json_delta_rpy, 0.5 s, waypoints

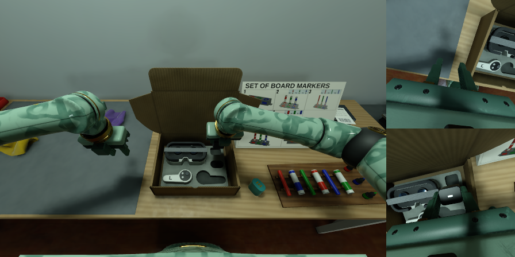R 471 -99 147, 31 0 -95, 0 -100 0, 43. L 395 239 190, 13 0 -99, 1 -100 0, 35. Base. Head 0 50. Camera 131 0 624, 64 0 -77, 0 -100 0

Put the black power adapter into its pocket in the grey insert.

{"right": {"position": {"x": 24.4, "y": -2.5, "z": -51.7}, "grip": 0.30}, "left": {"position": {"x": 0.0, "y": -0.1, "z": 0.0}}}
